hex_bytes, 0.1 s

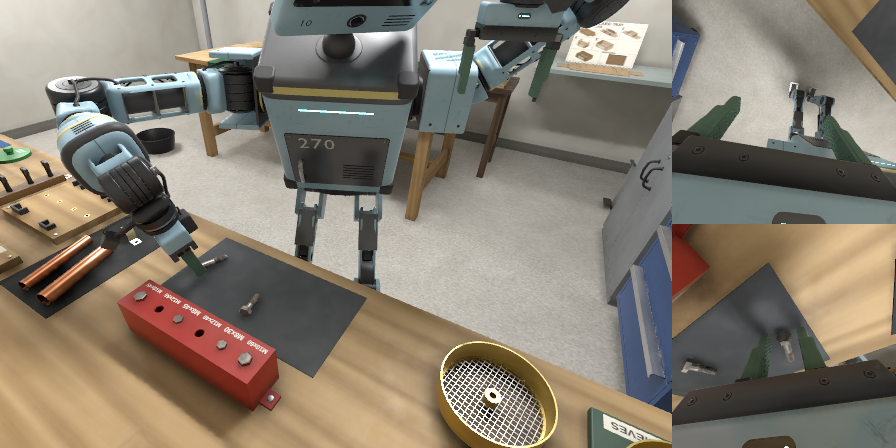R -271 480 531, 21 96 19, -65 -1 76, 35. L 279 152 624, 0 100 0, -100 0 8, 110. Base. Camera 504, 1 58 82, 100 -2 0

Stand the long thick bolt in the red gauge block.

7FF7FF818800800800ADE800800800800800800000800800800
